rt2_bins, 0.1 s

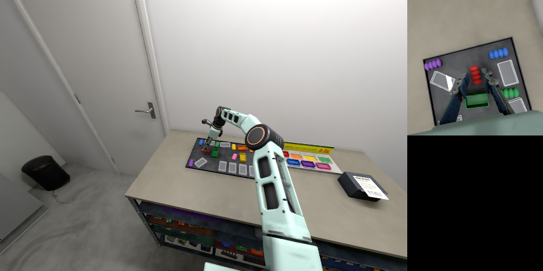R 693 265 54, 1 35 -94, 100 0 1, 37. Base. Camera 6 151 666, 79 15 -60, 18 -98 0

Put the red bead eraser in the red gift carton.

0 128 128 134 128 128 123 187 128 128 128
